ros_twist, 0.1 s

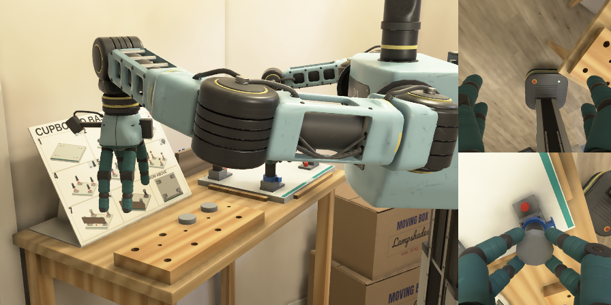R 260 -526 84, 0 0 -100, -58 82 -1, 21, tips 19 -18 130, 19 19 131, -19 19 131, -19 -19 130. L 514 122 208, 0 0 -100, 0 -100 0, 112, tips 19 66 131, 19 -66 131, -19 -66 131, -19 66 131. Base. Camera 287 961 512, 6 -96 -27, -100 -6 0

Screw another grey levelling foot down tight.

right_twist: {linear: {x: -0.003, y: -0.002, z: -0.003}, angular: {x: 0.00, y: -0.01, z: -1.93}}
right_gripper: {position: 0.006}
right_thumb: {thumb_x: 0.000, thumb_y: 0.000, thumb_z: 0.000}
right_index: {index_x: 0.000, index_y: 0.000, index_z: 0.000}
right_middle: {middle_x: 0.000, middle_y: 0.000, middle_z: 0.000}
right_ring: {ring_x: 0.000, ring_y: 0.000, ring_z: 0.000}
left_twist: {linear: {x: 0.000, y: 0.000, z: 0.000}, angular: {x: 0.00, y: 0.00, z: 0.00}}
left_gripper: {position: 0.112}
left_thumb: {thumb_x: 0.000, thumb_y: 0.000, thumb_z: 0.000}
left_index: {index_x: 0.000, index_y: 0.000, index_z: 0.000}
left_middle: {middle_x: 0.000, middle_y: 0.000, middle_z: 0.000}
left_ring: {ring_x: 0.000, ring_y: 0.000, ring_z: 0.000}
cmd_vel: {linear: {x: 0.000, y: 0.000}, angular: {z: 0.00}}
